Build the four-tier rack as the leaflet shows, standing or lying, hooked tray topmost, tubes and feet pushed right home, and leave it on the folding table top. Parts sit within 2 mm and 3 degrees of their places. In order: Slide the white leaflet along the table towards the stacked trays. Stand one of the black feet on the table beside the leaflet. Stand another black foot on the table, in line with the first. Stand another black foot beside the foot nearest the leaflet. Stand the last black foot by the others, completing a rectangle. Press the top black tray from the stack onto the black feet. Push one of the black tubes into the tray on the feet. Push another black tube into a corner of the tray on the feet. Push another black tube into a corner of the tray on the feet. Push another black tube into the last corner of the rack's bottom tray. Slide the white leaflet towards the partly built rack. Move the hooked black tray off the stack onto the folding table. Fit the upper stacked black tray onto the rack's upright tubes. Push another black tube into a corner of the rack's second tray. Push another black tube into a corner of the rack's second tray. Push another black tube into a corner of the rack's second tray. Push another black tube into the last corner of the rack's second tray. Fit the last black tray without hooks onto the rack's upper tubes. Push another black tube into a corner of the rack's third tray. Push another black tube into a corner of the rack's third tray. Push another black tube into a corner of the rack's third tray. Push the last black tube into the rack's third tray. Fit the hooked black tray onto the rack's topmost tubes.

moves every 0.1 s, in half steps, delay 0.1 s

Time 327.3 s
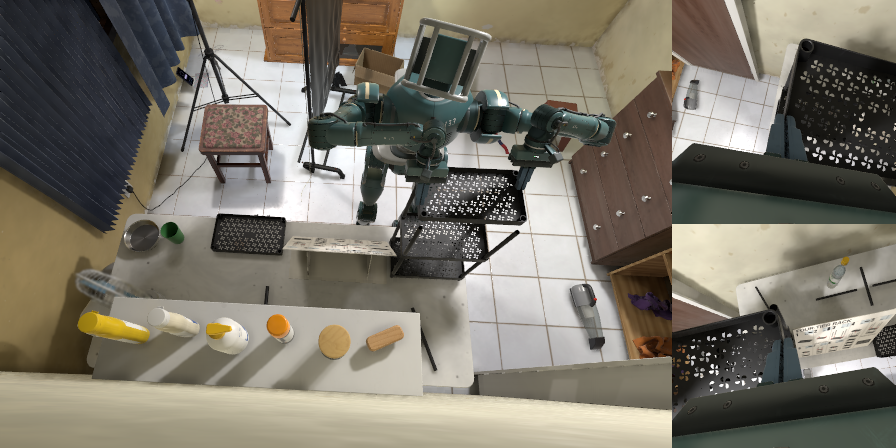C567 R564750372498587451400500505002e494719413 L642751385497587450400499505002e707740431

R498508473 L496506474
R499508485 L498508486
R500506494
R502502499 L500502500
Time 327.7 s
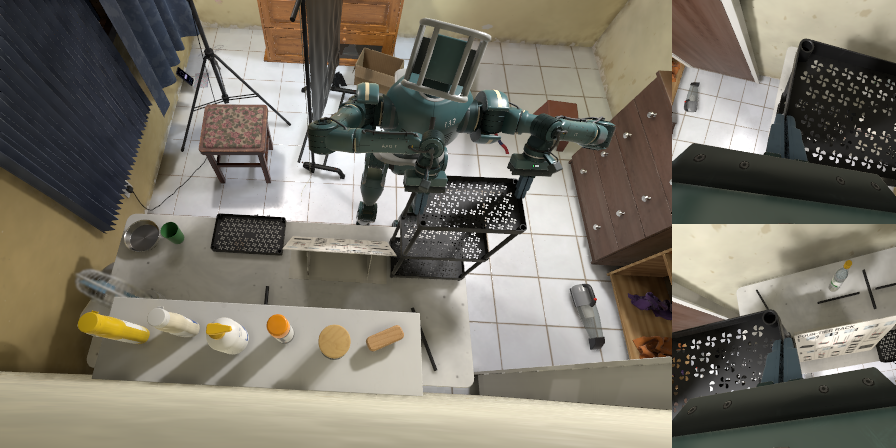C567 R563752366499587450400501505002e494722411 L641752380498586450400500504002e705740429

R503500501500500500500
hold
R500500500
R500504500 L499504498500500500500
R500508500 L498508501
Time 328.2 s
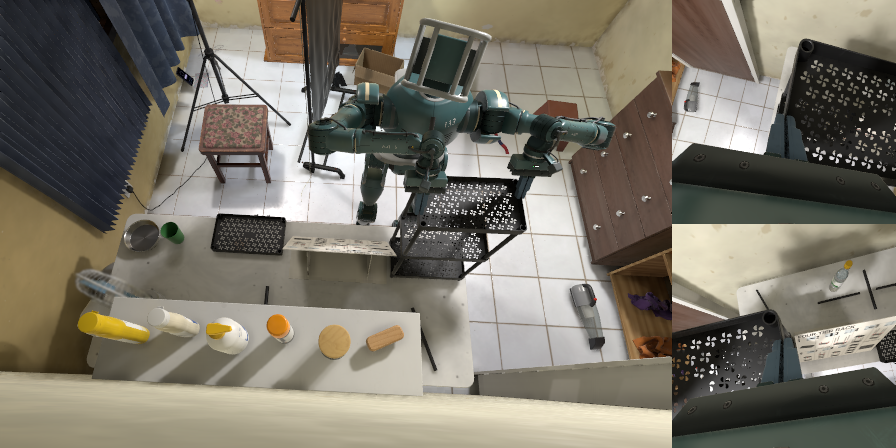C567 R563752366499587450400501504002e494722411 L642753380498586450400500504002e705740429

R501510502 L500508500
R501508502 L500508500
R500510500 L500510500
R502510499 L500512500
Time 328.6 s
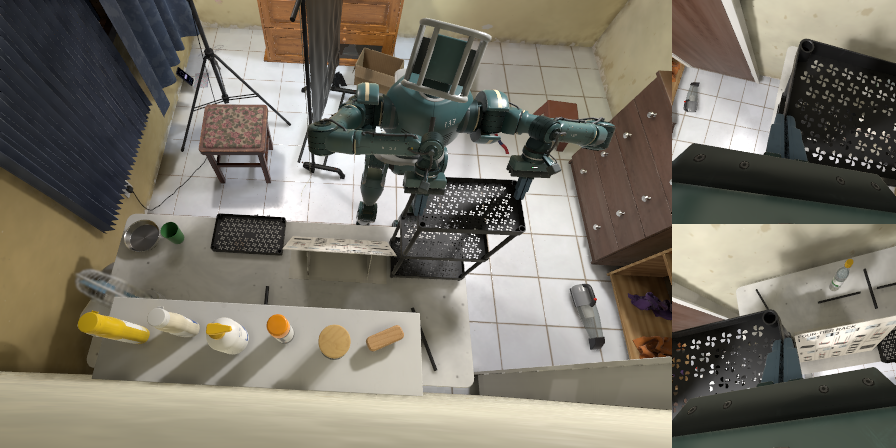C567 R563754366499587450400501505002e493723410 L642754380498586450400500504002e706741429

R500510500 L500510500
R501508502 L498508501
R500506500 L498506501
L500504500
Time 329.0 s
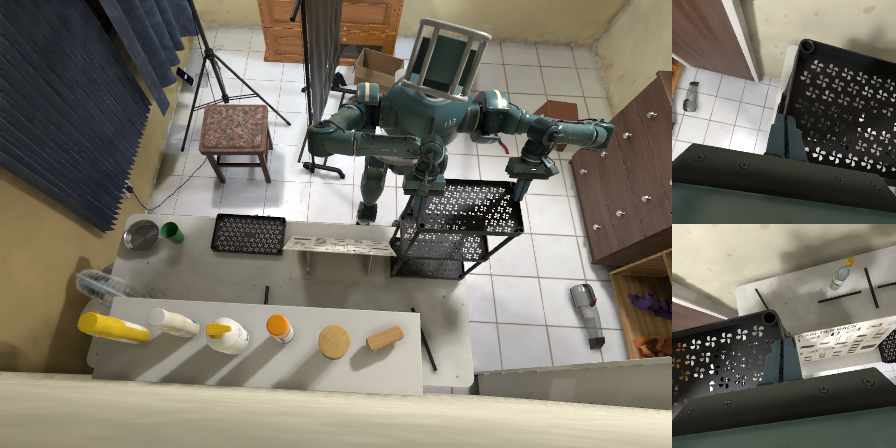C567 R563757366499587450400501505002e493724410 L642757380498586450400500504002e706742429

R502504499
hold
R500500500
hold
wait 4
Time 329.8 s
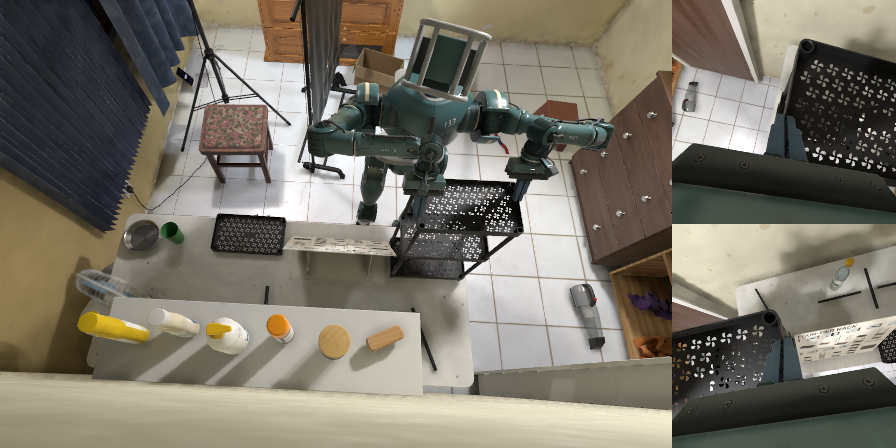C567 R563757366498587450400501505002e493724410 L642757380498586450400500504002e706742430

R500500500500500500520 L500500500500500500520
hold
hold
hold
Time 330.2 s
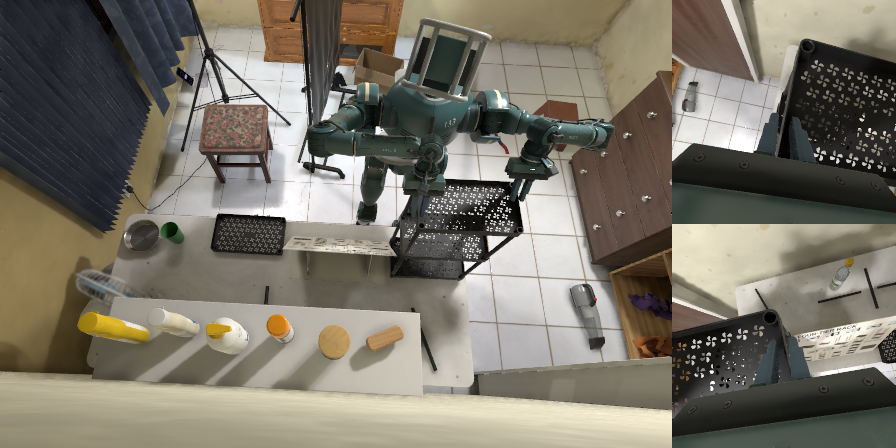C567 R563757366498587450400501505019e493724410 L642757380498586450400500504021e706742430

hold
hold
R501460508 L500460506
R500426513501500497500 L501426515
R489436510506506494500 L499438517
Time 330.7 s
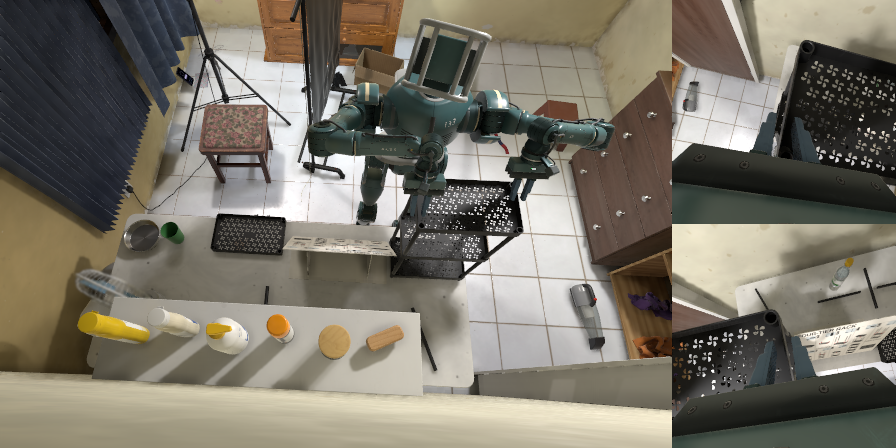C567 R563753367498587450400501504022e493722410 L642754380498586450400500504022e706741429

R477468499511516488510 L499466511
R462494487515522482500 L501478508
R451510478517524480500 L500480513
R445520474518524479500 L501482521e499486509
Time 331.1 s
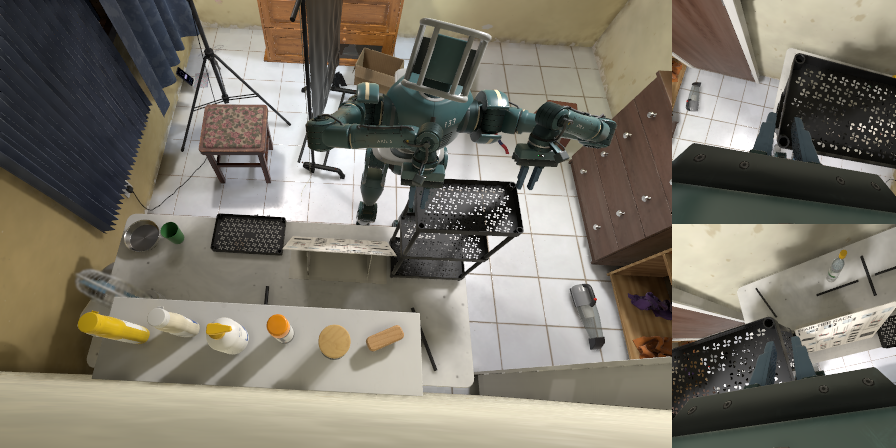C567 R559745367502590457401509515022e491721412 L642744384497586450400500504022e704736428

R443526472519524481500 L502486525e501486516
R443532472517524482500 L502492525e504490518
R442534471517526480500 L502496525e503492516
R442534471517526480500 L502498527
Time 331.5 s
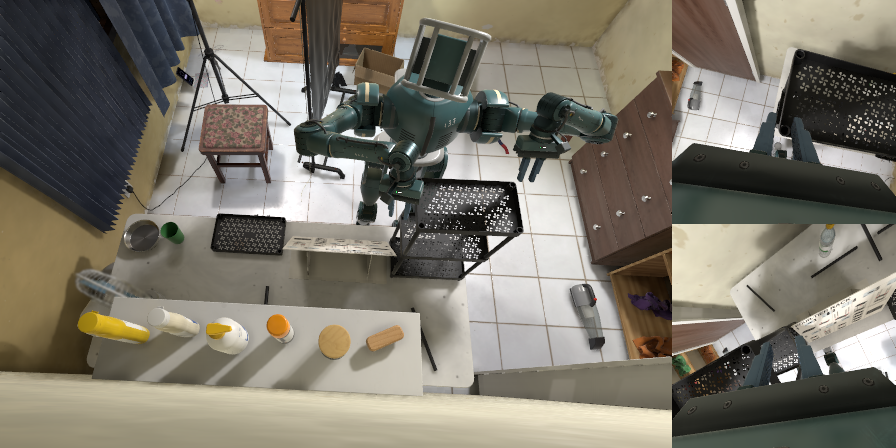C567 R546750361509594469408520534032e483729413 L642741389498586449400500504022e704734431

R442534471519524481500 L503500528
R444534470519524481500e472528511 L500502527
R444536470517524480500 L502504527
R444536470517524480500 L502504527
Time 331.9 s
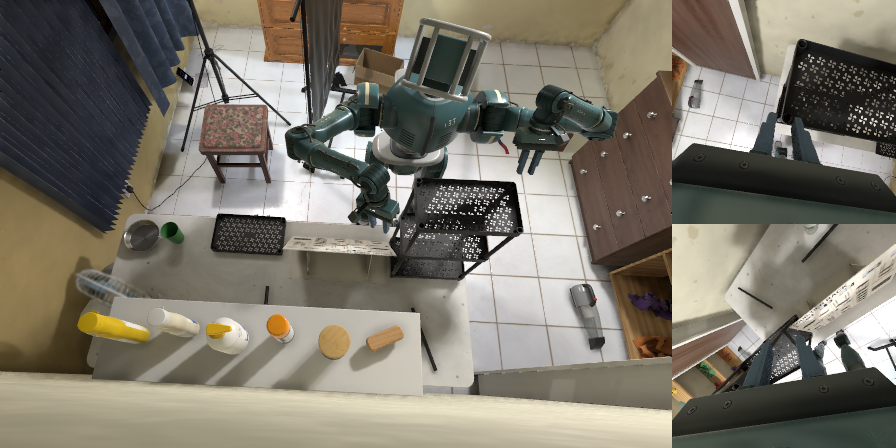C567 R533758355519596479421528554032e476736415 L642740394498586449400500504022e705734434

R446534469517524482500 L500504527
R453530473515522482500 L500506525
R464526480514520485500 L502506520
R477516487511516488500 L501504516
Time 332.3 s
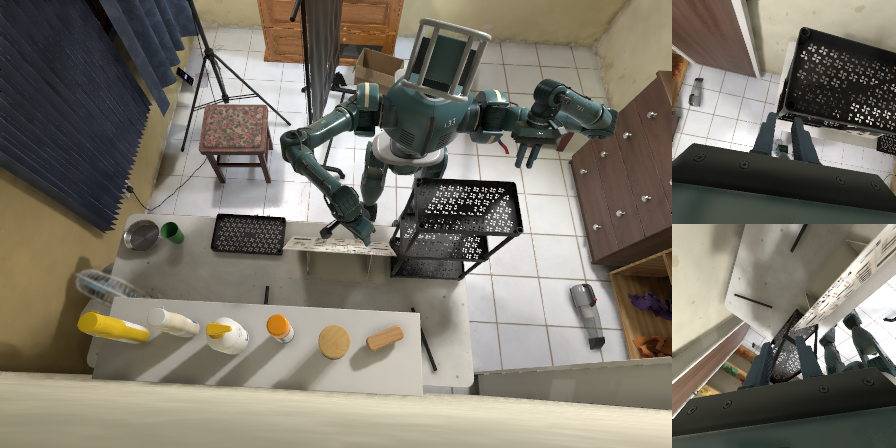C567 R521765349530594487436530571032e472742416 L643742400498586450400500504022e706735436

R487508492508512491500 L502502512
hold
L501500502
hold
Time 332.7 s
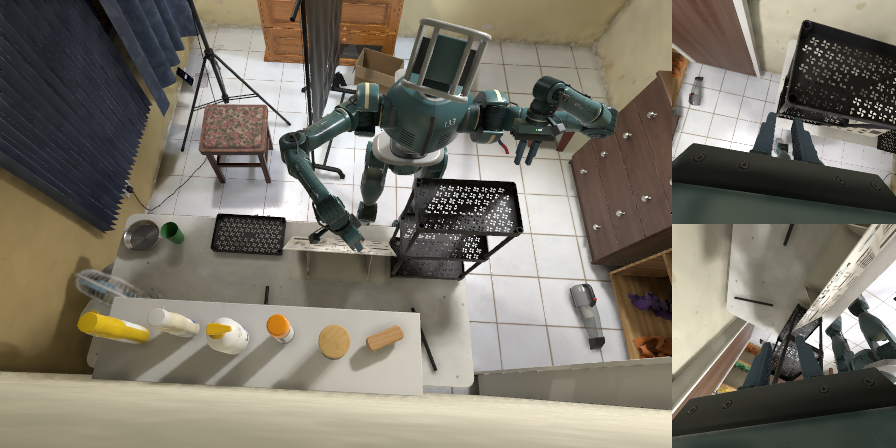C567 R518768347536593490445530578032e471745416 L643742403497586450400500504022e707735437

hold
R500502500 L500502500
R500510500e499506503 L500510500e499506503
R500520500e501518502 L500520500e499516503
R500528500e500530500 L500528500e498528501
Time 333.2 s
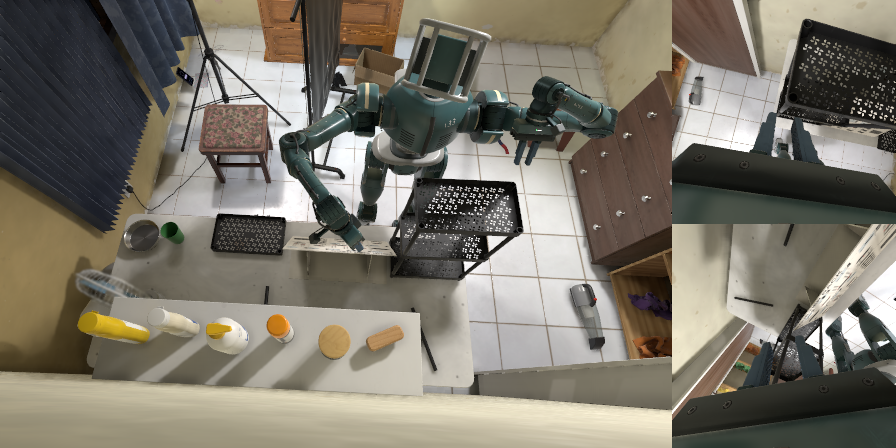C567 R518769347536593490445530578032e471745416 L643743403498586450400500504022e707736437

R500538500e500538500 L500538500e500536500
R500546500e498540501 L500546500e500540500
R500546500e499540503 L500544500e500540500
R500544500e498542501 L500544500e500540500
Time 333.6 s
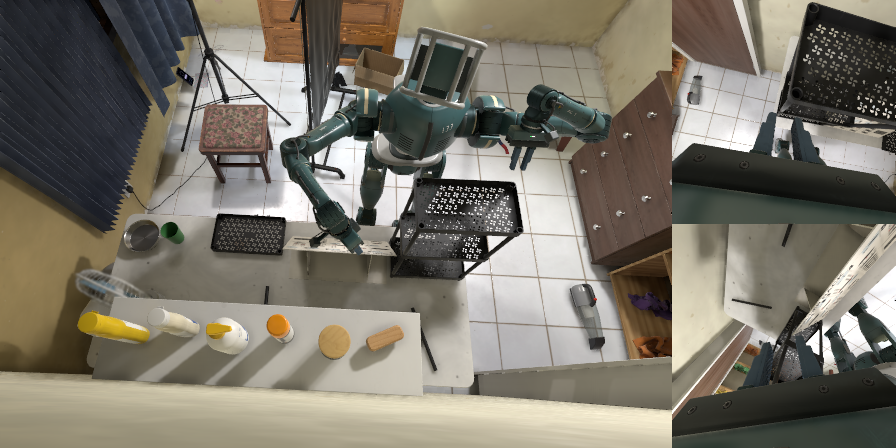C567 R518777347536593490445530578032e470753416 L643751403498586450400500504022e707743437

R500536500e500536500 L500538500e500534500
R500530500e500530500 L500530500e498530501
R500530500e501532502 L500530500e498532501
R500536500e500538500 L500538500e497536499
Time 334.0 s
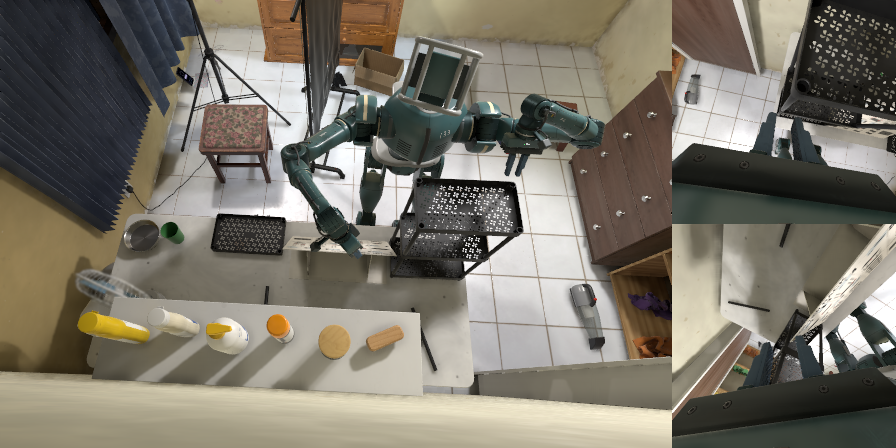C567 R518785347536593490445530578032e470761416 L643760403498586450400500504022e708751437

R500538500e500538500 L500538500e500536500
R500534500e500534500 L500534500e498532501
R500532500e500534500 L500532500e497532499
R500534500e500534500 L500534500e497534499
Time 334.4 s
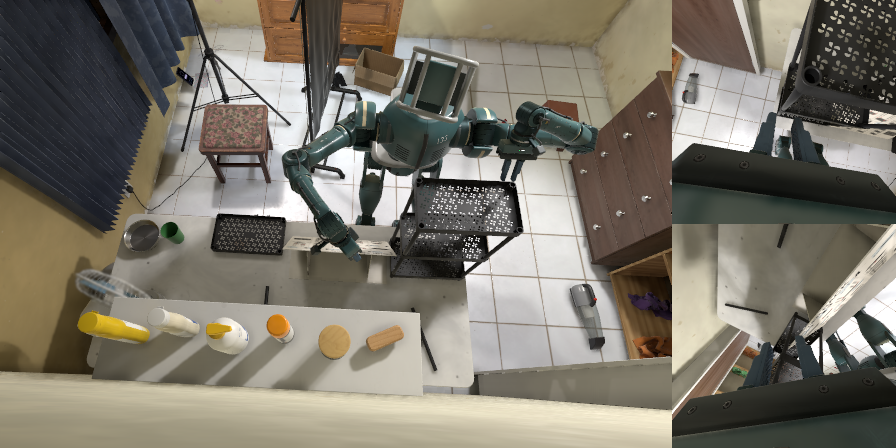C567 R518793347536593490445530578032e470769416 L643768403498586450400500504022e708759437

R500538500e500536500 L500536500e498536501
R500536500e500538500 L500536500e498536501
R500538500e500538500 L500538500e500536500
R500534500e500534500 L500534500e499534498
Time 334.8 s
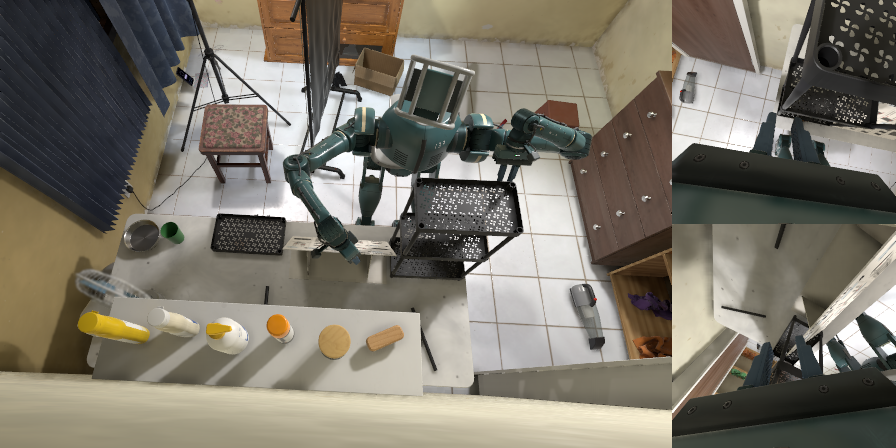C567 R518801347536593490445530578032e470777416 L643776403498586450400500504022e708767437

R500532500e500532500 L500532500e497532499
R500534500e500534500 L500536500e498534501
R500538500e500538500 L500538500e500536500
R500534500e500534500 L500534500e498534501
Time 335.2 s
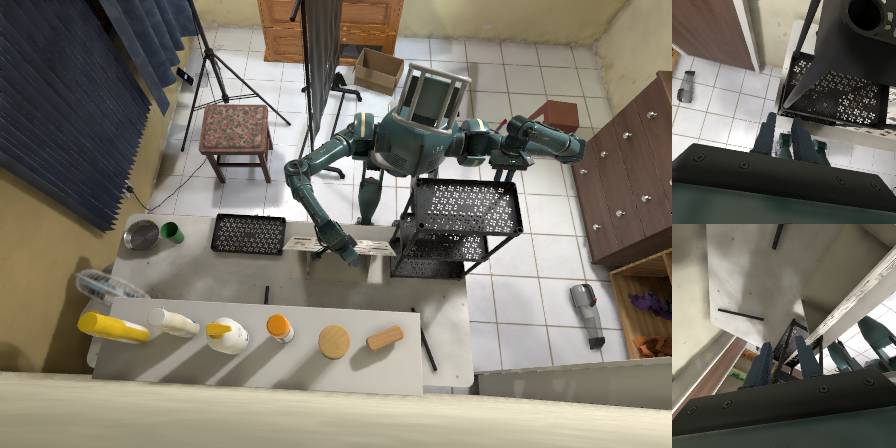C567 R518809347536593490445530578032e470784416 L643783403498586450400500504022e708775437

R500534500e501534502 L500534500e498534501
R500536500e500538500 L500536500e497536499
R500538500e500538500 L500538500e499536498
R500536500e500536500 L500536500e500534500
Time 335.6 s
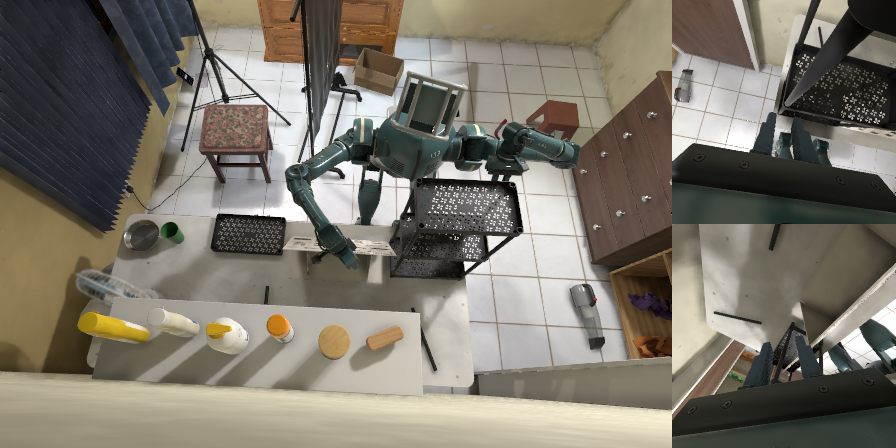C567 R518817347536593490445530578032e470792416 L643791403498586450400500504022e707783437

R500528500e502532499 L500528500e498530501
R500518500e504526499 L500518500e495524497
R500508500 L500508500e495514497
L500502500
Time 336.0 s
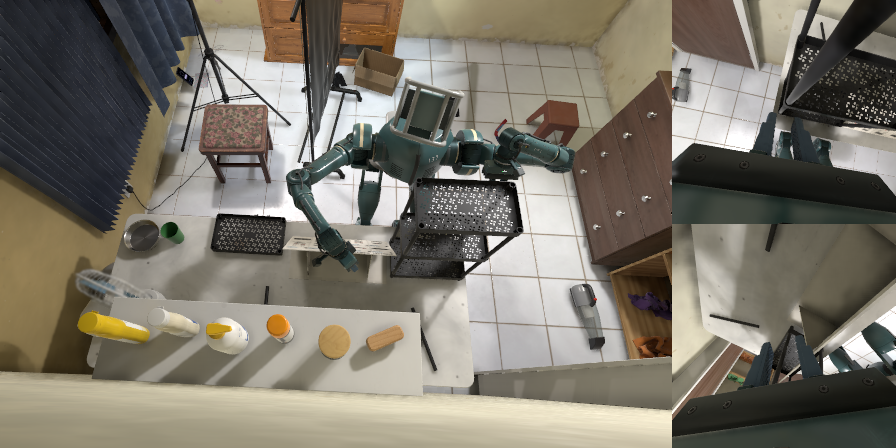C567 R518823347536593490445530578032e471799416 L643798403498586450400500504022e707790437

hold
R500502500
hold
hold
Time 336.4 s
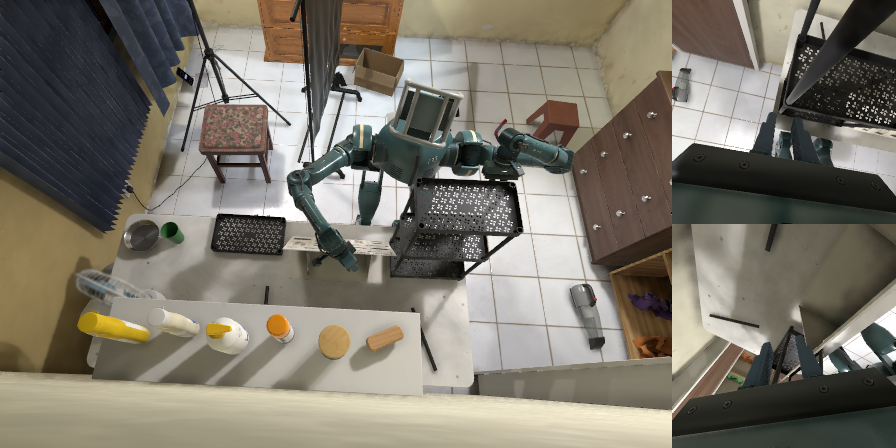C567 R518823347536593490445530578032e471800416 L643798403497586450400500504022e707790437

B500498502
B500493507
B500488513
B501483518
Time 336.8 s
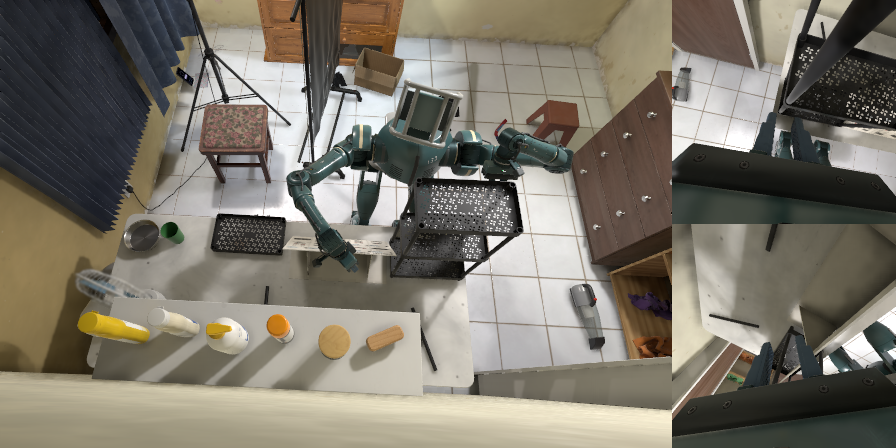C567 R518823346536593490444530578032e470800415 L643798404498586450400500504022e706790438

B501478522
B501473527
B501470531
B501467533
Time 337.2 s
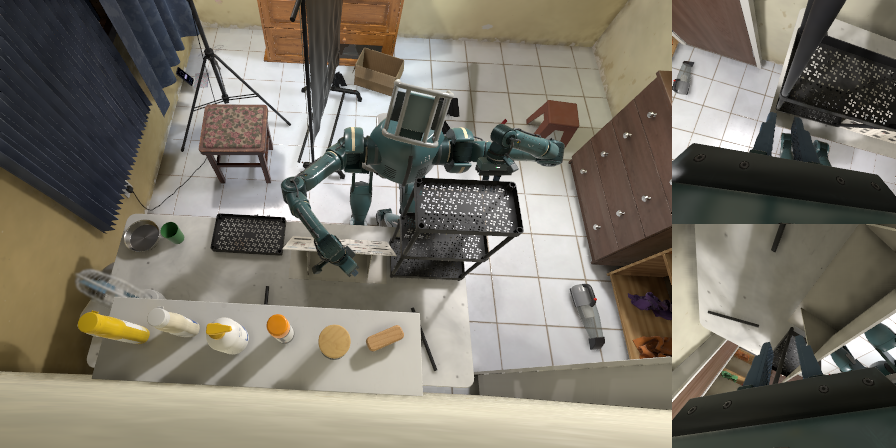C567 R517823342536593492439530574032e465800408 L638798408501586450400500497022e699791447

B502466534
L500500500 B502464536
B502464537
B501466536
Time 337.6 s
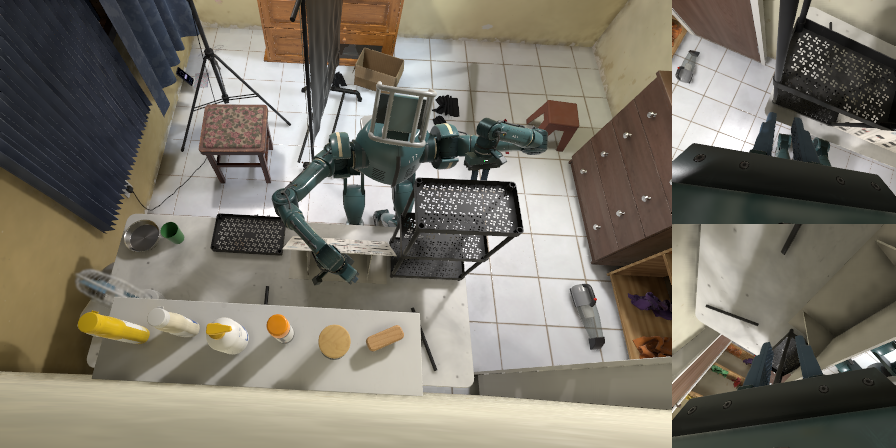C567 R517823336537593496432530567032e458800396 L630798414507586450401500486022e687791459

B501468534
B502470531
B502472528
B501476524
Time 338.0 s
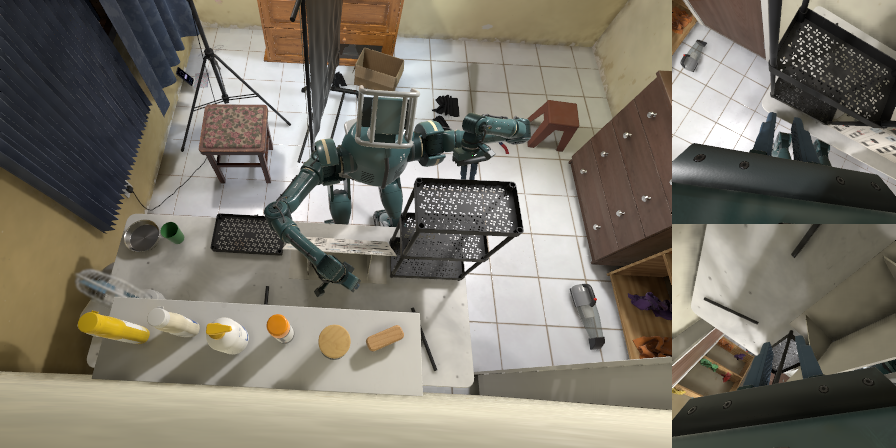C567 R518823330537593500425530559032e453800383 L622798419512586451403500476022e674791470

B500481520
B500486515
B500491509
hold
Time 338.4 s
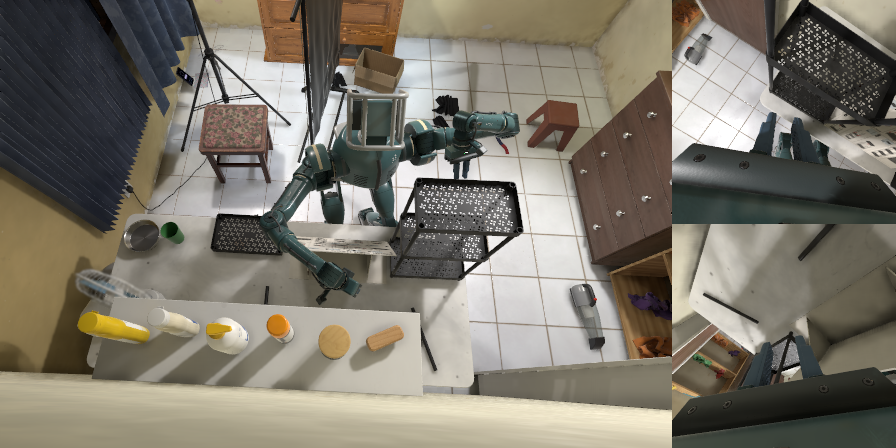C567 R518823326537593503422530554032e451800375 L616798422515586452405500470022e665791476

hold
hold
R487510506505508496500 L502498493
R473524513510518492500 L502498487
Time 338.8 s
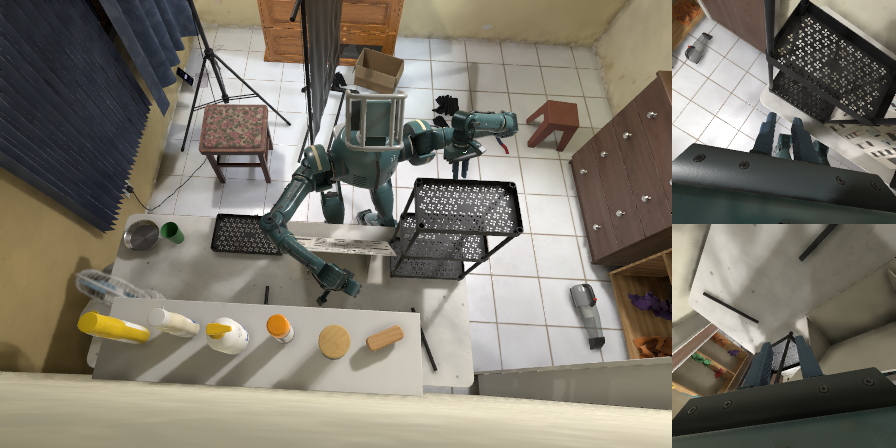C567 R519823326537593503421530554032e450800374 L616798422515586452405500469022e664791476

R457540516514524491500 L503498482
R445552518516528491500 L504496480
R437560514518530490500 L506494479
R435564509519530487500 L506496479
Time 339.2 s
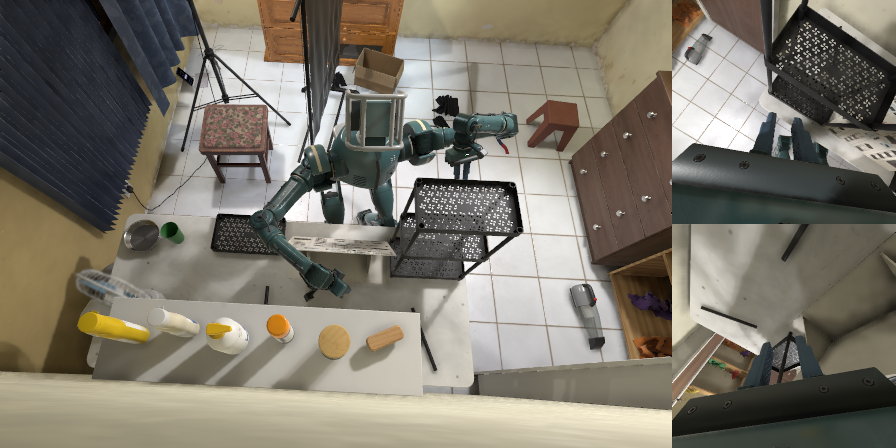C567 R510832329544590504434529569032e439806379 L617797418515586452405500469022e664790474

R437566502517530488500 L506496479
R438568497518530490500 L506496479
R439570488518528490500 L506496479
R441572481517528488500 L505496477
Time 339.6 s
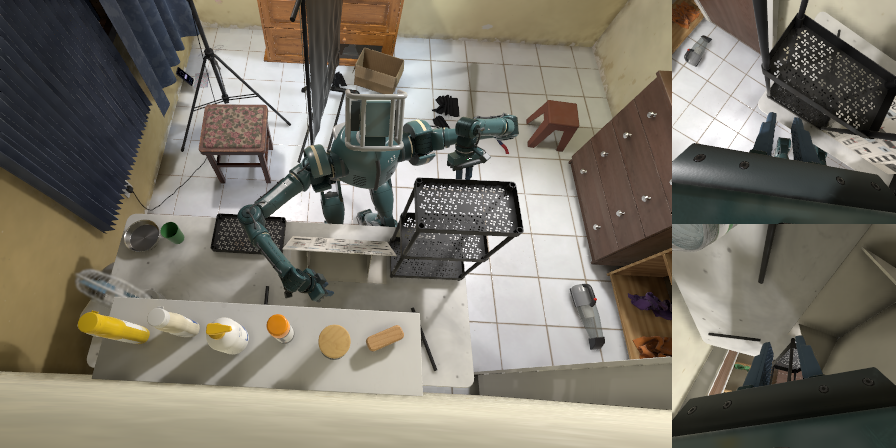C567 R496846330553585505455523586032e427815388 L618796414515586452405500469022e664789472

R443574474517530488500e480520517 L503496478
R447574467517532488500e490516509 L506496479
R452576461517530488500e502520499 L506496479
R455580458518530490500e511524488 L506496479
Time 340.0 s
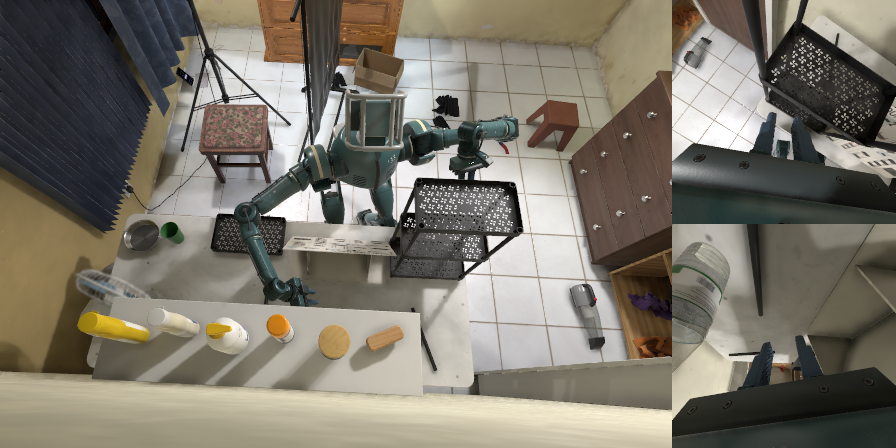C567 R483862325562579503477514596032e423819393 L619795409515586452405500469022e663789470

R463576457516526491500 L504496480
R473568463512522492500 L505496484
R483554474509518495500 L504496486
R493538485505512496500 L501498491
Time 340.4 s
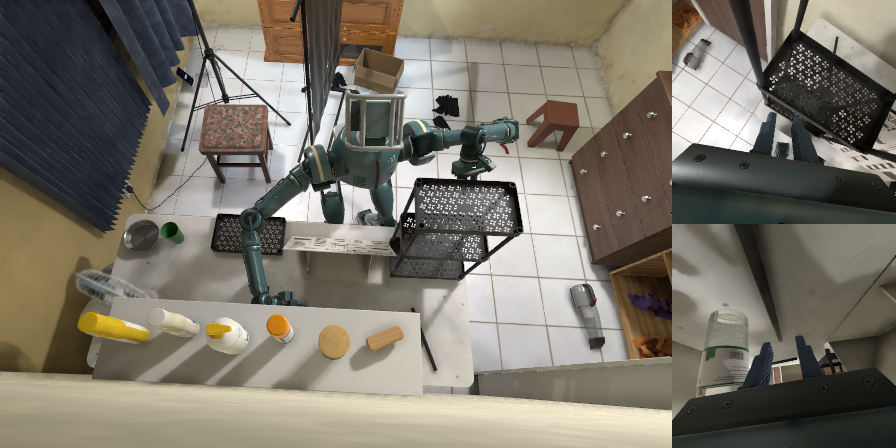C567 R475879316568573499498503600032e427825389 L620794405515586452405500469022e663788467

R498522492
R499510496502502499500
L500500500
hold
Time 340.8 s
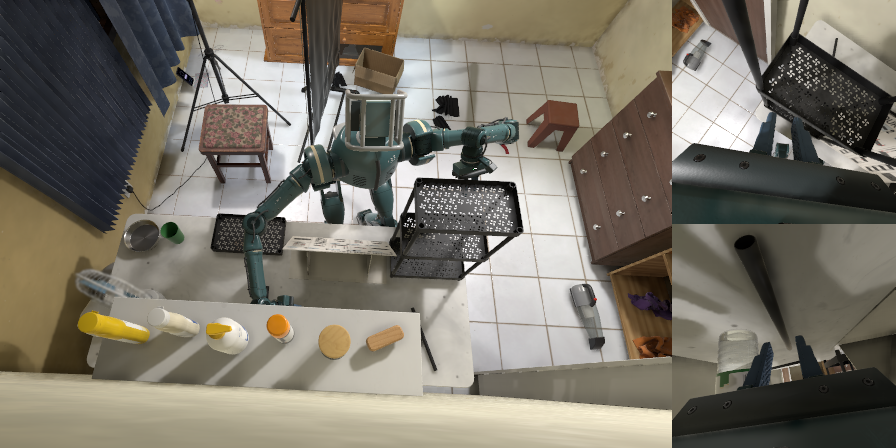C567 R473885314569572498503500600032e428828387 L621794404515586452405500469022e662788466

hold
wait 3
L497500499
hold
L500500500
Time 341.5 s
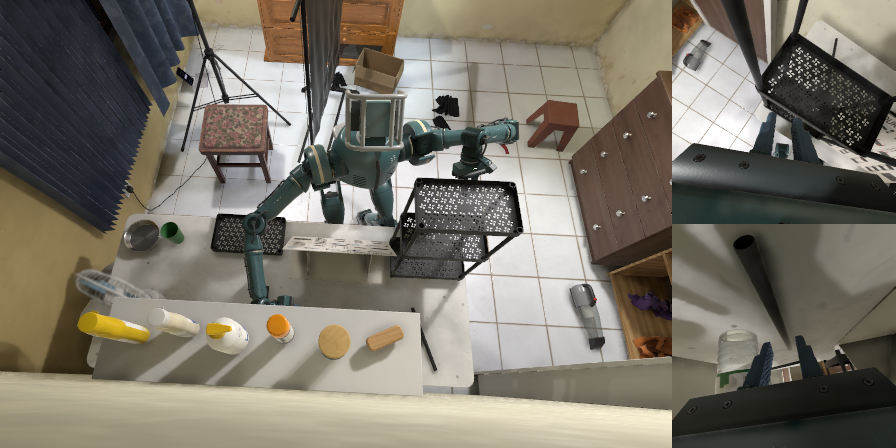C567 R474885314569572498503500600032e429828387 L620794403515586452405500469022e662788466

hold
R500504500
R496518499500502500500
R491532497
R491534497
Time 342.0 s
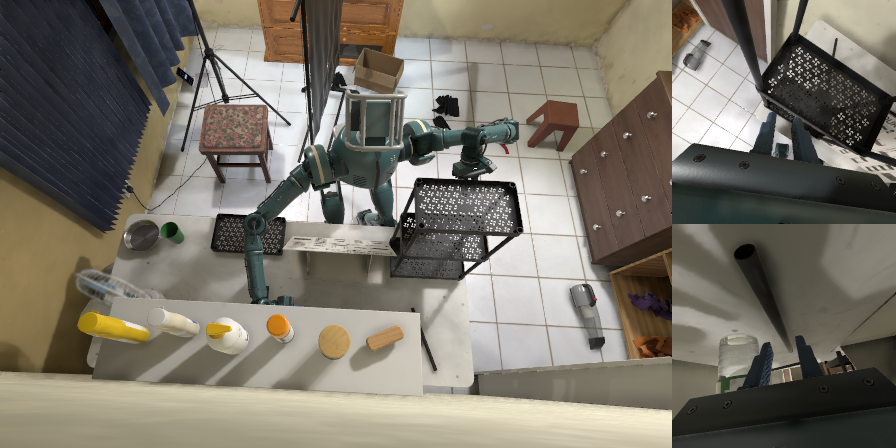C567 R473887314569572497504500600032e429829387 L620794403515586452405500469022e662788466

R497530499
R500520500
R500514500
R500506500
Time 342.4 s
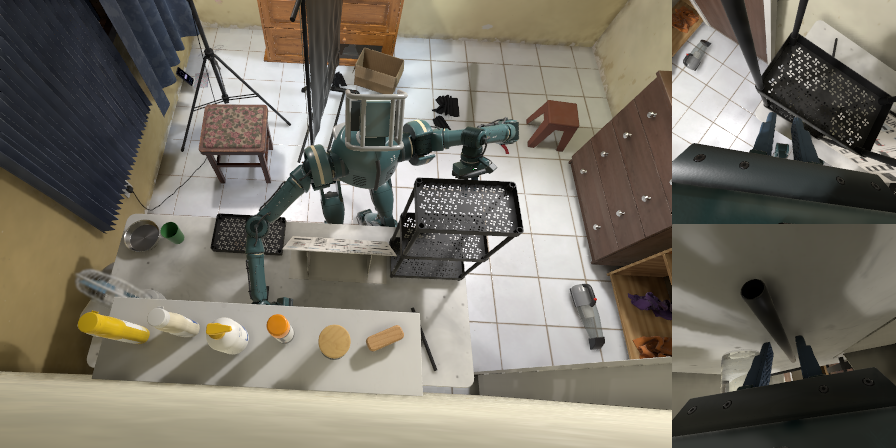C567 R472893313569572497504500600032e430831386 L620794403515586452405500469022e662788466

hold
R500500500500502500468
hold
hold
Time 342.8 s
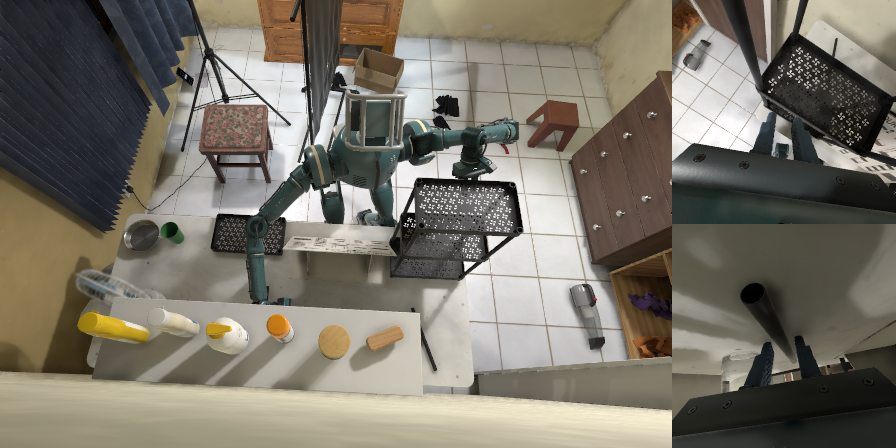C567 R472893313569572497505500600026e430832386 L620794403515586452405500469022e662788466

hold
hold
hold
R500498500
R500490500
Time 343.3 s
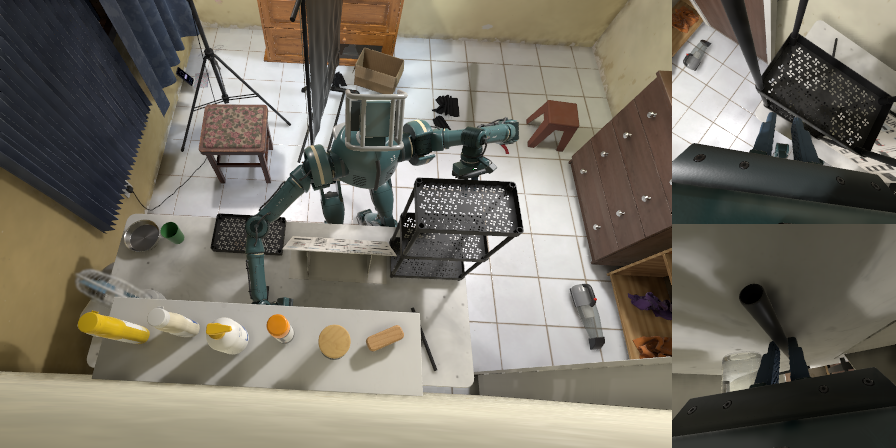C567 R472893313569572497505500600013e430832386 L620794403515586452405500469022e662788466

R500482500
R500486500
hold
hold
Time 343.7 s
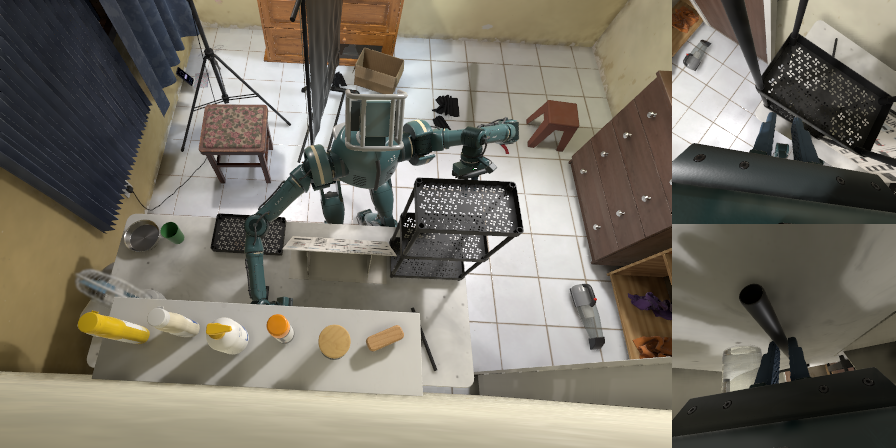C567 R472891313569572497505500600013e430831387 L620794404515586452405500469022e662788466

R500472500 L511506501504504499510
R501444502498498501500e486472509 L522514503507508496500
R499428511495494504500e479464513 L538520507509512495500
R501426521493492504500 L547524508509512495500
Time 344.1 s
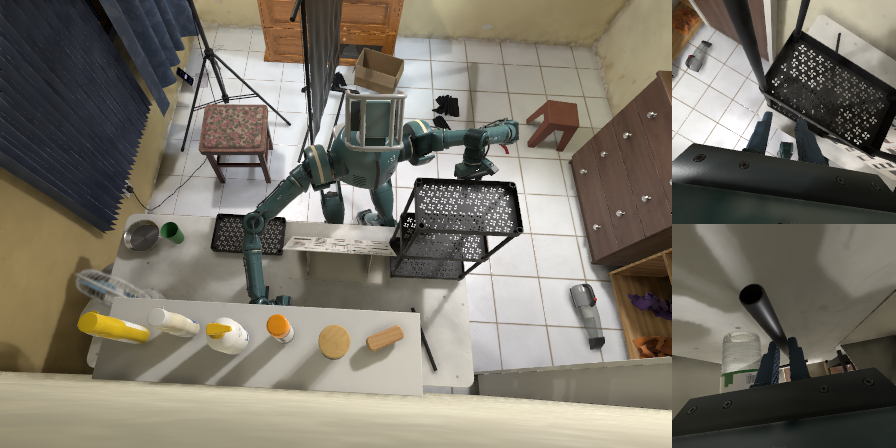C567 R472883314569572497504501600013e428828388 L624796404515588454404503473032e663789467

R504416530493492504500 L552528506509512495500
R505408536493490504500 L552528506509512495500
R504406539491488505500 L551528508509512495500
R505406542491488505500 L551528508507510496500
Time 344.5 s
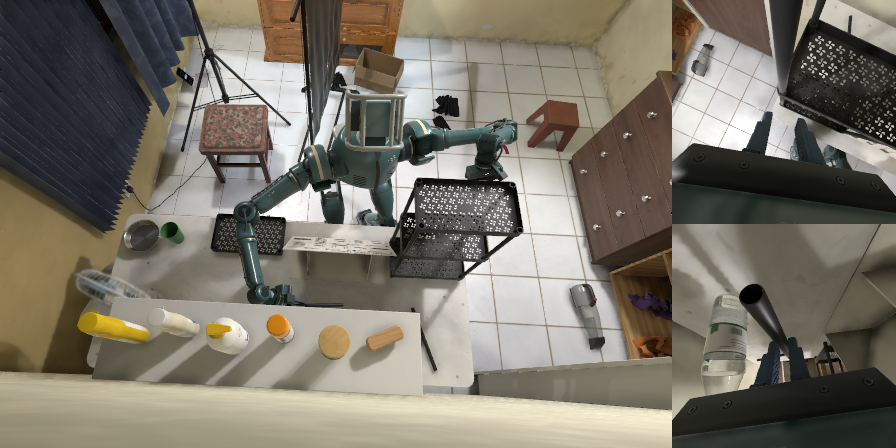C567 R473864321566575497497507600013e421821394 L635802405514590459402508483032e666796472

R508406544493490504500 L551528507507510496500
R510404543493490504500 L552528506507510496500
R510406543491488505500 L551528507509510495500
R511408545489488506500 L552526506509510495500
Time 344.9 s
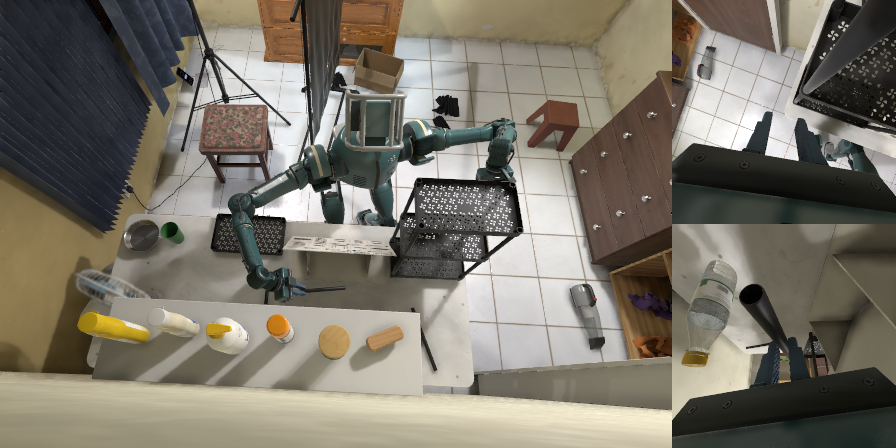C567 R475843330563577496489514598013e417817401 L646808407514592463401512492032e668803478

R511410547489488506500 L551526507507510496500
R514410548489486506500 L551528507507510496500
R516412549490486508500e503474501 L551528508507510496500
R519414551488486508500e505472496 L552528506507510496500
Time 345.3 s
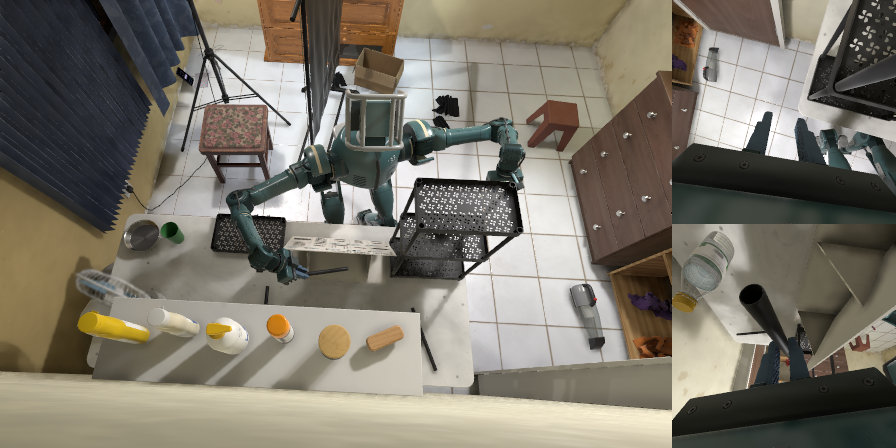C567 R478823341560580495479521595013e416814403 L658814408514593467401515501032e668807483

R522414554486484509500 L552528506507510496500
R525418557486482509500 L552526506507510496500
R530424560484480509500 L551526507507512496500
R536436560480476511500 L551528508507512496500
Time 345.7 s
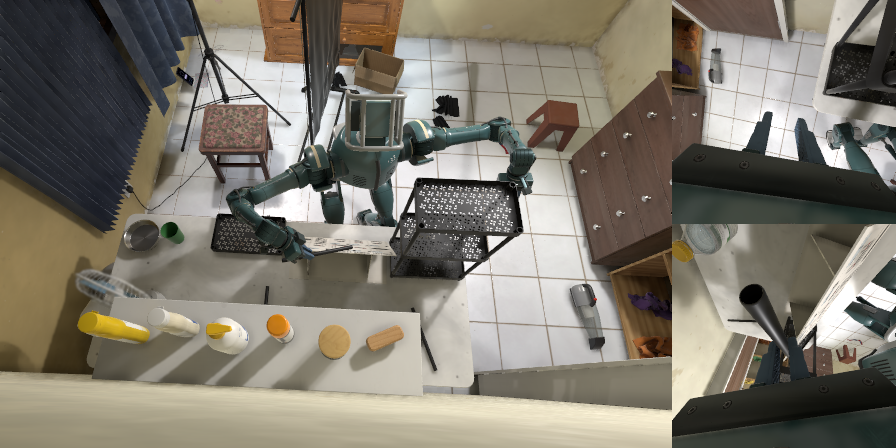C567 R483805353555583493466529589013e418808401 L669820409515595471402518510032e668811486

R540456558478474511500 L553528508509510495500
R542480551479476513500 L551526507509510495500
R544508545479476513500 L551526507507510496500
R547534535478476511500 L552528506507510496500
